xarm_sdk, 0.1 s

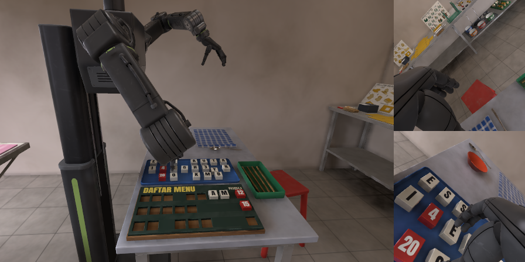R 236 -4 60, 0 0 -100, 4 100 0, 51, tips 12 7 105, 20 71 106, 6 71 105, -9 34 56, -18 33 50. L 429 202 470, 0 0 -100, -100 0 0, 81, tips 13 10 103, 18 -89 104, 3 -90 105, -11 -90 102, -24 -88 86. Base. Camera 241 -796 482, 11 94 -32, 99 -11 3
right.set_servo_cartesian([236.4, -4.3, 60.1, -179.7, -0.1, 177.8])
right.set_gripper_position(539)
right.move_thumb(12.3, 7.4, 104.5)
right.move_index(19.5, 71.2, 105.5)
right.move_middle(5.7, 71.0, 105.3)
right.move_ring(-8.7, 34.1, 55.6)
right.move_little(-17.8, 33.4, 49.8)
left.set_servo_cartesian([429.0, 202.3, 470.2, 179.8, 0.0, -89.9])
left.set_gripper_position(850)
left.move_thumb(12.6, 10.4, 103.3)
left.move_index(17.7, -89.1, 104.2)
left.move_middle(3.3, -89.6, 105.2)
left.move_ring(-10.5, -90.1, 102.1)
left.move_little(-23.7, -87.9, 85.7)
base.move(0.0, 0.0, 0.0)

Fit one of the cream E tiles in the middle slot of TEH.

right.set_servo_cartesian([193.7, 46.8, 56.7, -180.0, 0.0, 177.9])
right.set_gripper_position(537)
right.move_thumb(12.4, 6.9, 104.6)
right.move_index(19.5, 71.4, 105.5)
right.move_middle(5.6, 71.1, 105.4)
right.move_little(-17.9, 32.4, 49.7)
left.set_servo_cartesian([429.0, 202.5, 470.1, 179.9, 0.0, -89.9])
base.move(0.0, 0.1, 0.0)
